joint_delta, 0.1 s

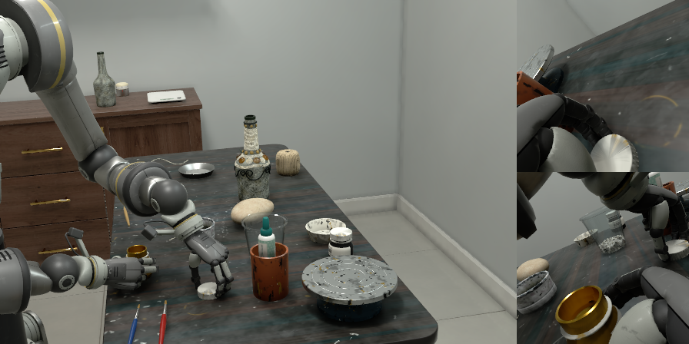R joints 23 13 -79 88 -151 8 -117, 277 231 778, -41 81 -42, 89 45 0, 47, tips 13 8 104, 20 68 105, 5 68 105, -8 34 55, -18 33 50. L joints -3 26 -10 110 10 -59 23, 459 247 764, 0 0 -100, -100 -4 0, 41, tips 13 -10 104, 20 -64 105, 5 -64 105, -9 -34 54, -18 -33 49. Torso joints 272. Camera 1202 -620 1384, -55 78 -31, 82 56 -4

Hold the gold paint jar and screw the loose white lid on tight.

R500500500500500500500483t504545484i498478495m499479493r500500498l501500498 L500500500501500499500484t504455483i497523493m499522492r500500498l501500498
